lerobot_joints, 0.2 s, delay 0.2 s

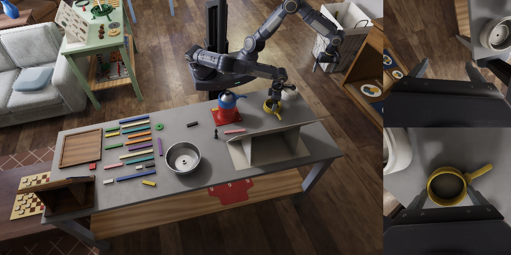R joints -27 78 40 62 -56 74 4, 442 205 42, 0 0 -100, 94 -35 0, 100. L joints 17 20 -35 86 -2 62 -68, 360 548 153, 0 0 -100, -35 -94 0, 95. Torso joints 484. Base. Camera 1367 -424 1151, -62 6 -78, 21 98 -8
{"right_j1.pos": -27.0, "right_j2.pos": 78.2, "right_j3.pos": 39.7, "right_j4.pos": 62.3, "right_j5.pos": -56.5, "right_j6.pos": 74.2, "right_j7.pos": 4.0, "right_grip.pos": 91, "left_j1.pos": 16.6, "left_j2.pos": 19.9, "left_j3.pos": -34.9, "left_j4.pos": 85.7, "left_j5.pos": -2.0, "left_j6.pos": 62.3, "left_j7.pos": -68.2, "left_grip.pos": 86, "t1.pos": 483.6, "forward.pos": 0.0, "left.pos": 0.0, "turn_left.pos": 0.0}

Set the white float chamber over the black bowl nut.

{"right_j1.pos": -27.4, "right_j2.pos": 76.2, "right_j3.pos": 40.1, "right_j4.pos": 62.2, "right_j5.pos": -55.2, "right_j6.pos": 76.1, "right_j7.pos": 4.0, "right_grip.pos": 82, "left_j1.pos": 13.2, "left_j2.pos": 18.5, "left_j3.pos": -35.5, "left_j4.pos": 89.6, "left_j5.pos": -3.5, "left_j6.pos": 60.4, "left_j7.pos": -62.2, "left_grip.pos": 94, "t1.pos": 483.6, "forward.pos": 0.0, "left.pos": 0.1, "turn_left.pos": 0.0}
